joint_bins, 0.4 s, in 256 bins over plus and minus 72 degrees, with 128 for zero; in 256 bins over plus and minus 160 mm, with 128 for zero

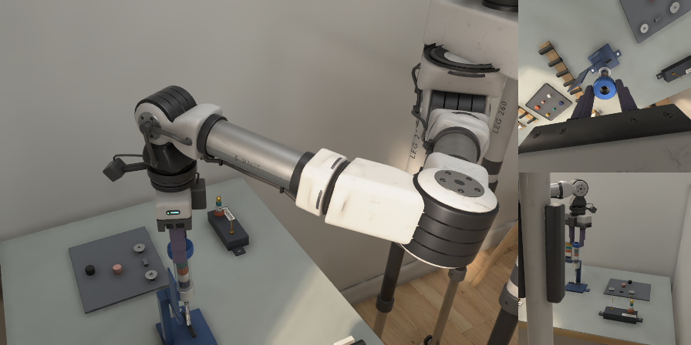R joints -47 95 81 104 83 96 -37, 729 -50 214, 1 0 -100, -36 -93 0, 39. Torso joints 620. Base. Camera 892 516 724, -39 -74 -55, -88 47 0

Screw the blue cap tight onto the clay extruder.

128 126 126 128 130 130 211 70 128 128 128 128
